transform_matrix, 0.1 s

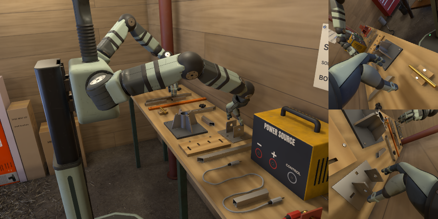R 624 -172 76, 26 1 -97, -6 100 0, 74, tips 13 -5 105, 20 81 107, 5 84 106, -8 34 56. L 464 197 126, 0 0 -100, 7 100 0, 66, tips 13 0 105, 20 -79 105, 5 -79 106, -8 -34 55. Base. Camera -7 -1084 572, 29 88 -37, 94 -33 -6
right matrix: -0.964 -0.057 0.261 0.624 -0.056 0.998 0.011 -0.172 -0.262 -0.004 -0.965 0.076; gripper: 0.074; thumb: 0.013 -0.005 0.105; index: 0.020 0.081 0.107; middle: 0.005 0.084 0.106; ring: -0.008 0.034 0.056
left matrix: -0.997 0.074 0.003 0.464 0.074 0.997 -0.002 0.197 -0.003 -0.002 -1.000 0.126; gripper: 0.066; thumb: 0.013 0.000 0.105; index: 0.020 -0.079 0.105; middle: 0.005 -0.079 0.106; ring: -0.008 -0.034 0.055
base: 0.000 0.000 0.000

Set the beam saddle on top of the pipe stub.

right matrix: -0.964 -0.056 0.261 0.624 -0.055 0.998 0.011 -0.172 -0.262 -0.004 -0.965 0.058; gripper: 0.068; thumb: 0.013 -0.002 0.104; index: 0.020 0.082 0.106; middle: 0.005 0.080 0.106; ring: -0.008 0.033 0.056
left matrix: -0.997 0.074 0.003 0.464 0.074 0.997 -0.003 0.197 -0.003 -0.003 -1.000 0.126; ring: -0.008 -0.033 0.055
